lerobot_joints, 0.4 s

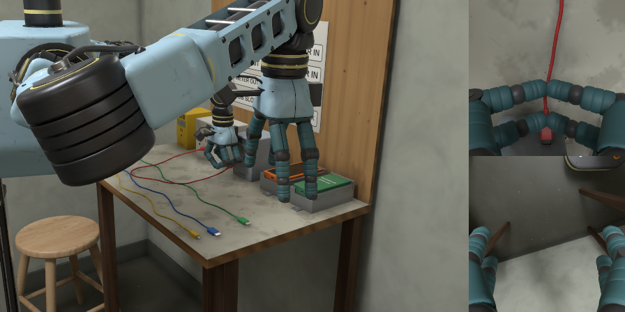R joints 154 85 -131 122 -74 107 128, 353 -352 283, 0 0 -100, 0 100 0, 112, tips 19 -66 131, 19 66 131, -19 66 131, -19 -66 131. L joints 68 64 -85 93 80 -76 -41, 475 348 29, 0 0 -100, -32 95 0, 0, tips 19 6 109, 19 -7 109, -19 -6 110, -19 7 109. Torso joints 670. Base. Camera 102 -947 520, 29 90 -32, 96 -29 2
{"right_j1.pos": 153.9, "right_j2.pos": 85.4, "right_j3.pos": -131.1, "right_j4.pos": 122.4, "right_j5.pos": -73.7, "right_j6.pos": 106.7, "right_j7.pos": 127.7, "right_grip.pos": 100, "right_thumb_x.pos": 18.6, "right_thumb_y.pos": -65.8, "right_thumb_z.pos": 131.2, "right_index_x.pos": 18.6, "right_index_y.pos": 65.7, "right_index_z.pos": 131.2, "right_middle_x.pos": -18.6, "right_middle_y.pos": 65.7, "right_middle_z.pos": 131.2, "right_ring_x.pos": -18.6, "right_ring_y.pos": -65.7, "right_ring_z.pos": 131.2, "left_j1.pos": 68.4, "left_j2.pos": 64.3, "left_j3.pos": -85.0, "left_j4.pos": 93.3, "left_j5.pos": 79.8, "left_j6.pos": -76.1, "left_j7.pos": -41.2, "left_grip.pos": 0, "left_thumb_x.pos": 18.6, "left_thumb_y.pos": 6.1, "left_thumb_z.pos": 109.3, "left_index_x.pos": 18.6, "left_index_y.pos": -6.5, "left_index_z.pos": 109.3, "left_middle_x.pos": -18.6, "left_middle_y.pos": -6.2, "left_middle_z.pos": 109.6, "left_ring_x.pos": -18.6, "left_ring_y.pos": 6.7, "left_ring_z.pos": 109.0, "t1.pos": 670.5, "forward.pos": 0.0, "left.pos": 0.0, "turn_left.pos": 0.0}

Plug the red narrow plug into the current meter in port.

{"right_j1.pos": 153.6, "right_j2.pos": 84.8, "right_j3.pos": -131.2, "right_j4.pos": 122.0, "right_j5.pos": -73.7, "right_j6.pos": 106.2, "right_j7.pos": 127.6, "right_grip.pos": 100, "right_thumb_x.pos": 18.6, "right_thumb_y.pos": -65.8, "right_thumb_z.pos": 131.2, "right_index_x.pos": 18.6, "right_index_y.pos": 65.7, "right_index_z.pos": 131.2, "right_middle_x.pos": -18.6, "right_middle_y.pos": 65.7, "right_middle_z.pos": 131.2, "right_ring_x.pos": -18.6, "right_ring_y.pos": -65.7, "right_ring_z.pos": 131.2, "left_j1.pos": 68.7, "left_j2.pos": 62.6, "left_j3.pos": -84.7, "left_j4.pos": 90.0, "left_j5.pos": 80.1, "left_j6.pos": -76.3, "left_j7.pos": -42.9, "left_grip.pos": 0, "left_thumb_x.pos": 18.6, "left_thumb_y.pos": 4.2, "left_thumb_z.pos": 108.2, "left_index_x.pos": 18.6, "left_index_y.pos": -3.8, "left_index_z.pos": 107.4, "left_middle_x.pos": -18.6, "left_middle_y.pos": -3.2, "left_middle_z.pos": 107.6, "left_ring_x.pos": -18.6, "left_ring_y.pos": 3.8, "left_ring_z.pos": 107.1, "t1.pos": 670.6, "forward.pos": 0.0, "left.pos": 0.0, "turn_left.pos": 0.0}
